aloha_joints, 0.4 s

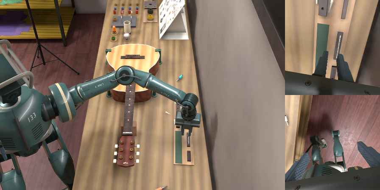R joints 155 34 -111 98 -36 102 -120, 324 -140 1132, 0 0 -100, 0 -100 0, 110. L joints -35 121 -6 52 -42 76 106, 382 681 869, -2 0 -100, 62 79 -1, 21. Torso joints 245. Base. Camera 1218 15 2132, -64 34 -69, 48 88 -2
[-0.610, 2.106, -0.105, 0.907, -0.732, 1.332, 1.847, 0.19, 2.709, 0.589, -1.936, 1.712, -0.625, 1.781, -2.092, 1.00, 0.245, 0.000, 0.000, 0.000]

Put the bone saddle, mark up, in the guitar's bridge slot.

[-0.755, 2.109, -0.039, 0.784, -0.671, 1.347, 1.874, 0.19, 2.709, 0.588, -1.936, 1.712, -0.624, 1.782, -2.092, 1.00, 0.245, 0.000, 0.000, 0.000]
